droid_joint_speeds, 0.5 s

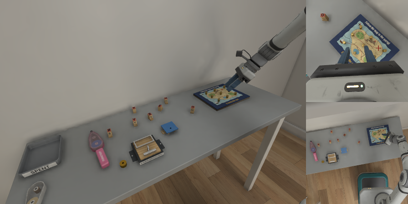R joints 13 38 100 -125 -45 -115, 666 -13 76, 30 52 -80, 86 -51 0, 43. Torso joints 425. Camera 84 527 465, 83 -19 -53, -28 -96 -9

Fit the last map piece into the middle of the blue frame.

[0.04, -0.44, 0.50, 0.24, 0.32, 0.21, 0.60, 0.000]
